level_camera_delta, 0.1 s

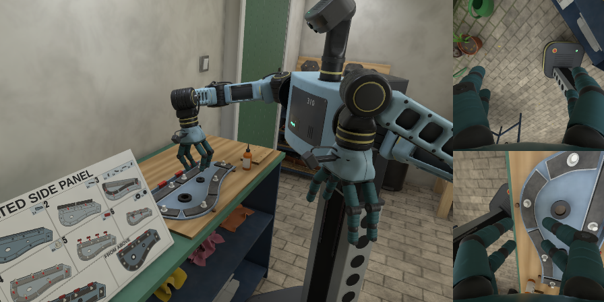R -75 460 973, 21 97 -12, -86 24 46, 37, tips 18 -27 131, 19 26 131, -19 27 131, -19 -27 131. L 219 320 501, 0 100 0, -29 0 96, 112, tips 19 66 131, 19 -66 131, -19 -66 131, -19 66 131. Base. Camera 1444, 2 38 92, 100 -5 0

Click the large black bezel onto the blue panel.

R505480497500500499503t500499500i500502501m500502501r500498500 L500500500500500500500 B500500500
